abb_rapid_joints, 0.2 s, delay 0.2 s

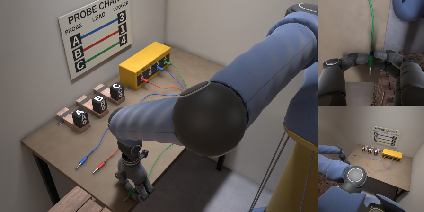R joints 100 -6 131 118 50 -9 72, 533 -508 2, 0 1 -100, -6 100 1, 13, tips 0 -18 158, 15 17 160, -15 17 160. Torso joints 780. Base. Camera 962 -31 979, -57 -49 -66, -66 75 1
MoveAbsJ [100.1,-6.5,130.9,118.3,50.4,-8.8,71.5], vmax, fine, tool0;
g_MoveTo 13.3;
Set_thumb [0.0,-18.4,158.5];
Set_index [15.2,17.3,160.0];
Set_middle [-15.2,17.4,160.1];
Set_torso [780.1];
Set_base [0.0,0.0,0.0];

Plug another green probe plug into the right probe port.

MoveAbsJ [100.0,-6.4,130.9,118.3,50.4,-9.0,71.5], vmax, fine, tool0;
g_MoveTo 8.5;
Set_thumb [0.0,-18.6,158.6];
Set_index [15.2,9.3,160.1];
Set_middle [-15.2,16.0,160.3];
Set_base [0.0,-0.1,0.0];
